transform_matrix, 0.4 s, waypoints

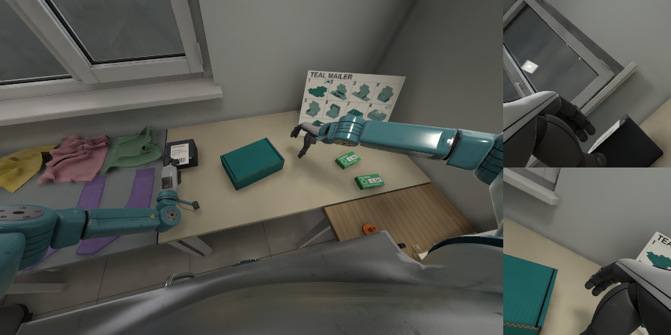R 512 -288 151, 11 28 -95, 99 -10 8, 84, tips 15 -3 125, 22 97 125, 4 96 125. L 550 193 85, 79 0 -61, -61 0 -79, 28, tips 15 -25 124, 21 -68 126, 4 -69 125. Base. Head -13 56. Camera 115 -16 644, 55 -12 -83, -22 -98 0
right matrix: 0.075 0.992 0.105 0.512 0.955 -0.101 0.278 -0.288 0.286 0.080 -0.955 0.151; gripper: 0.084; thumb: 0.015 -0.003 0.125; index: 0.022 0.097 0.125; middle: 0.004 0.096 0.125
left matrix: 0.001 -0.610 0.792 0.550 -1.000 0.000 0.001 0.193 0.000 -0.792 -0.610 0.085; gripper: 0.028; thumb: 0.015 -0.025 0.124; index: 0.021 -0.068 0.126; middle: 0.004 -0.069 0.125
base: 0.000 0.000 0.000
head: -0.220 0.971

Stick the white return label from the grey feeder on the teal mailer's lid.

right matrix: 0.074 0.992 0.105 0.512 0.955 -0.101 0.278 -0.288 0.286 0.080 -0.955 0.151; thumb: 0.015 -0.003 0.124; index: 0.021 0.097 0.125
left matrix: 0.001 -0.612 0.791 0.577 -1.000 -0.001 0.000 0.193 0.001 -0.791 -0.612 0.079; middle: 0.004 -0.068 0.125
